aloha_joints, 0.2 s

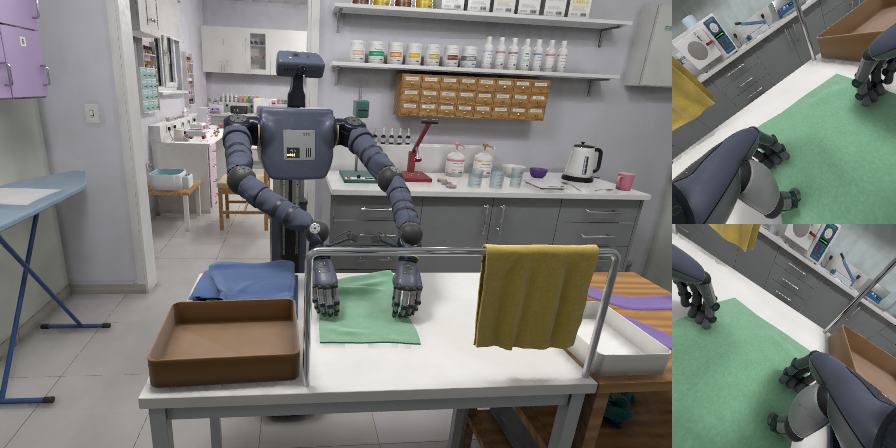R joints 69 6 -97 49 40 -47 80, 704 -18 18, 6 13 -99, 99 -16 4, 42, tips 15 18 124, 21 75 125, 4 75 125, -13 75 122, -28 77 109. L joints 65 13 -76 27 87 -34 -11, 750 157 18, 0 -14 -99, -95 30 -4, 42, tips 15 -18 124, 21 -74 126, 4 -75 125, -12 -75 122, -27 -77 109. Torso joints 740. Base. Camera 1730 -333 614, -91 28 -31, 28 96 4
[1.134, 0.225, -1.328, 0.464, 1.523, -0.589, -0.195, 0.44, 0.015, -0.018, 0.124, 0.021, -0.074, 0.126, 0.004, -0.075, 0.125, -0.012, -0.075, 0.122, -0.027, -0.077, 0.109, 1.196, 0.100, -1.694, 0.860, 0.696, -0.815, 1.402, 0.44, 0.015, 0.018, 0.124, 0.021, 0.075, 0.125, 0.004, 0.075, 0.125, -0.013, 0.075, 0.122, -0.028, 0.077, 0.109, 0.740, 0.000, 0.000, 0.000]

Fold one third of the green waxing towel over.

[1.130, 0.203, -1.313, 0.421, 1.539, -0.588, -0.234, 0.35, 0.015, -0.022, 0.124, 0.021, -0.068, 0.125, 0.004, -0.070, 0.125, -0.012, -0.070, 0.121, -0.027, -0.071, 0.109, 1.191, 0.093, -1.695, 0.843, 0.698, -0.807, 1.398, 0.36, 0.015, 0.023, 0.124, 0.021, 0.071, 0.125, 0.004, 0.070, 0.125, -0.013, 0.070, 0.122, -0.028, 0.072, 0.109, 0.740, 0.000, 0.000, 0.000]
